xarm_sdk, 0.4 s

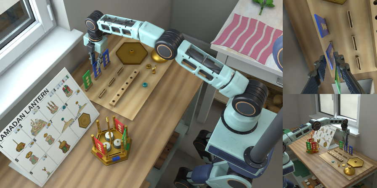R 759 -2 127, 12 1 -99, -99 0 -12, 24. Base. Camera 70 757 1242, 29 -51 -81, -87 -50 1
arm.set_servo_cartesian([759.4, -2.1, 127.2, -173.2, 0.4, -90.0])
arm.set_gripper_position(148)
base.move(0.0, 0.0, 0.0)

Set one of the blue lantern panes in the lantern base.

arm.set_servo_cartesian([759.4, -2.1, 126.2, -173.1, 0.4, -90.0])
arm.set_gripper_position(43)
